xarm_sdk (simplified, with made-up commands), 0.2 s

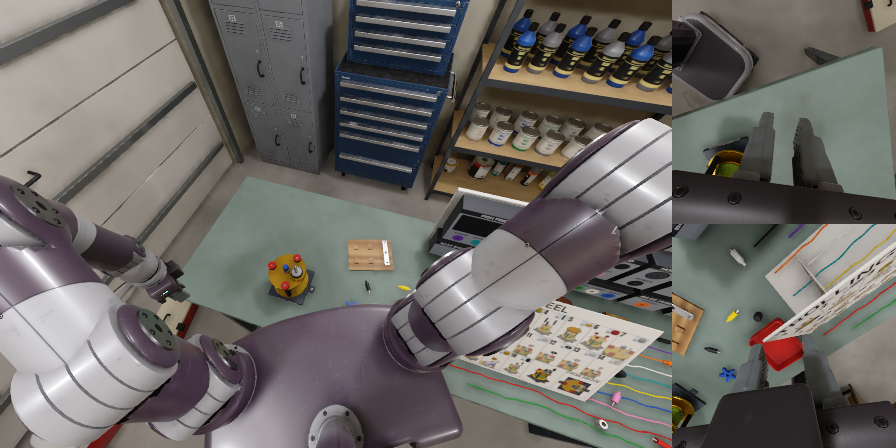R 142 -433 295, 2 0 -100, -86 -52 -2, 36. L 304 340 241, 0 0 -100, 87 50 0, 22. Base. Camera 9 -15 900, 53 -12 -84, -22 -98 0
right.set_servo_cartesian([141.5, -432.5, 294.7, -179.0, -0.3, -59.0])
right.set_gripper_position(326)
left.set_servo_cartesian([303.9, 339.7, 240.6, 179.7, -0.1, 119.8])
left.set_gripper_position(197)
base.move(0.0, 0.0, 0.0)

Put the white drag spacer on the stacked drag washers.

right.set_servo_cartesian([83.0, -454.2, 281.3, -180.4, -0.3, -52.9])
left.set_servo_cartesian([303.8, 339.6, 240.9, 179.7, -0.2, 119.8])
base.move(-0.1, -0.1, 0.0)
